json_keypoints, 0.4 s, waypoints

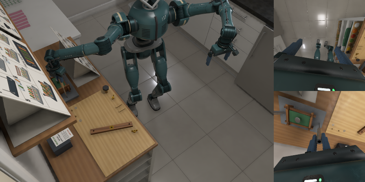R 219 -676 224, 0 0 -100, 73 69 0, 17. L 540 209 391, 0 0 -100, 0 -100 0, 110. Base. Camera 1265 -565 1403, -55 21 -81, 35 94 1
{"right": {"points": [218.9, -675.6, 344.1, 205.6, -688.8, 224.1, 232.5, -663.3, 224.0]}, "left": {"points": [539.9, 209.3, 511.1, 539.9, 144.4, 391.1, 539.9, 274.4, 391.1]}, "base": [0.0, 0.0, 0.000]}

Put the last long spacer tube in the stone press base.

{"right": {"points": [219.5, -675.6, 285.3, 212.0, -683.2, 165.3, 226.7, -669.2, 165.2]}, "left": {"points": [539.9, 209.5, 511.1, 539.9, 144.5, 391.1, 539.9, 274.5, 391.1]}, "base": [0.0, 0.1, 0.000]}
